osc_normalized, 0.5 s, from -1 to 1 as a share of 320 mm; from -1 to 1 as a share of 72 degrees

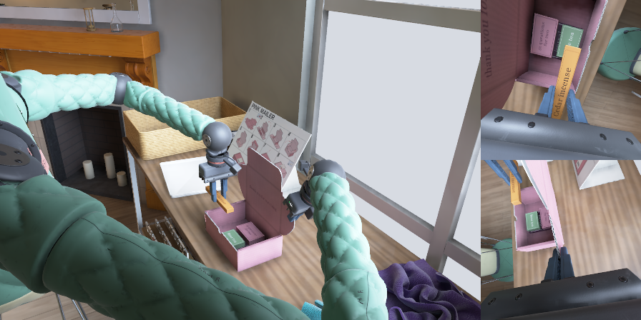R 730 -117 173, 0 54 -84, 100 -1 0, 2. L 628 139 131, 0 0 -100, -100 2 0, 23. Base. Camera 157 -824 796, 44 78 -45, 87 -50 0

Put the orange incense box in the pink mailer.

[0.000, -0.005, -0.001, 0.000, 0.000, 0.000, 1.00, -0.006, -0.256, -0.183, 0.000, 0.000, 0.000, 0.64, 0.000, 0.000, 0.000]
